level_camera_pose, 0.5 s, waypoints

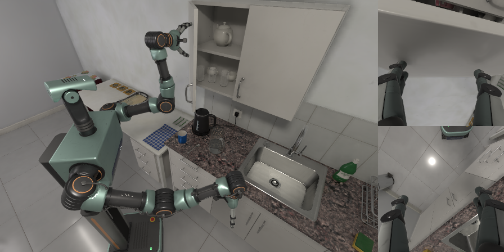R 187 847 375, 0 100 0, -11 0 99, 126, tips 0 -75 146, 12 74 147, -12 74 147. L -8 238 987, 59 19 79, -5 98 -20, 126, tips 0 75 145, 12 -74 146, -12 -74 146. Camera 2010, 0 65 76, 100 0 0
R547712344500600500489500599126t500500500i500500500m500500500 L498559497559519579495598480126t500500500i500500500m500500500

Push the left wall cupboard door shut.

L523560504566524571493596474126
